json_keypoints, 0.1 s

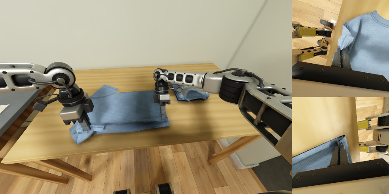R 414 -134 808, -61 1 -79, -79 1 61, 4. L 355 188 888, -18 -1 -98, 98 7 -18, 4. Base. Head -7 45. Camera 121 -10 1252, 71 -9 -70, -12 -99 0
{"right": {"points": [487.3, -134.9, 903.1, 423.5, -133.7, 800.8, 404.8, -133.5, 815.2]}, "left": {"points": [376.0, 189.1, 1006.4, 366.4, 189.3, 886.2, 342.8, 187.5, 890.5]}, "base": [0.0, 0.0, 0.000], "head": [-0.122, 0.779]}

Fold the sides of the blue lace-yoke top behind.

{"right": {"points": [487.5, -135.0, 902.9, 422.1, -133.7, 801.9, 406.3, -133.6, 814.1]}, "left": {"points": [396.3, 188.4, 999.4, 379.1, 188.3, 879.9, 353.9, 187.8, 886.4]}, "base": [-0.2, 0.0, 0.000]}
